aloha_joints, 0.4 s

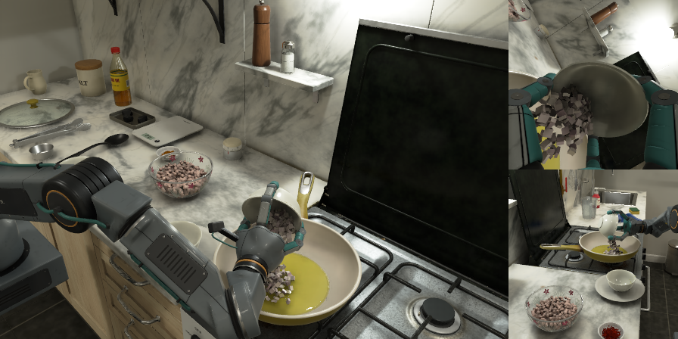R joints 74 67 56 43 128 -110, 467 -517 190, 88 46 10, 35 -78 52, 104, tips 0 -64 146, 51 31 147, -49 28 146. Torso joints 496. Camera -79 -986 702, 62 60 -50, 69 -72 0
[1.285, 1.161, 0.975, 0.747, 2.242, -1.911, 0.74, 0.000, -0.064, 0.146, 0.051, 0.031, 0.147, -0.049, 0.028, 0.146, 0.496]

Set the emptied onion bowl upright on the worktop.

[1.292, 1.164, 1.051, 0.833, 2.341, -2.037, 0.63, 0.000, -0.051, 0.147, 0.032, 0.019, 0.146, -0.033, 0.019, 0.145, 0.496]
